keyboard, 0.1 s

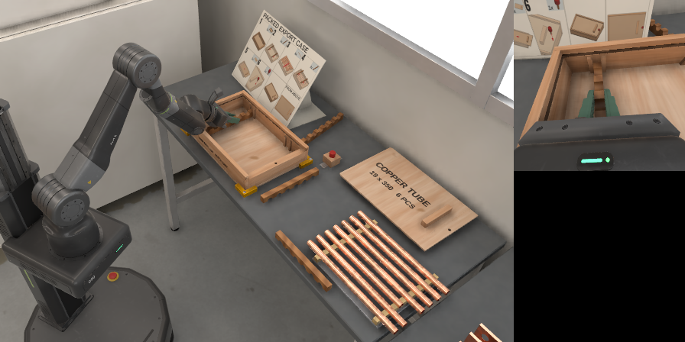R -54 1191 1475, 67 57 47, 58 0 -82, 18. Base. Camera 1225, 2 70 71, 100 -3 0

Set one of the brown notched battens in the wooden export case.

> z13
